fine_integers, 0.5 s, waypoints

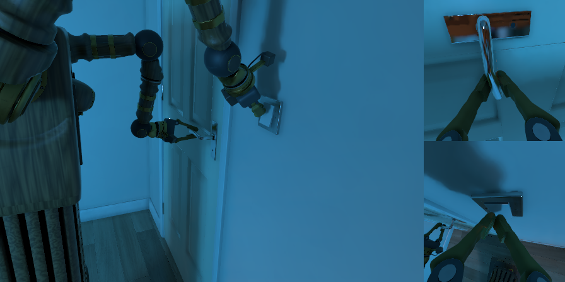R 557 -150 1208, 71 36 -61, 0 -86 -50, 0. L 549 258 1015, 99 -3 -16, -16 -17 -97, 8. Camera 152 -730 1373, 41 84 -35, 91 -42 5
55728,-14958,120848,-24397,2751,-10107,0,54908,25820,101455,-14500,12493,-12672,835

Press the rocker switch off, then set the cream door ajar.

49693,-14947,120822,-24400,2738,-10105,23,54815,24620,97432,-17363,10493,-15721,24
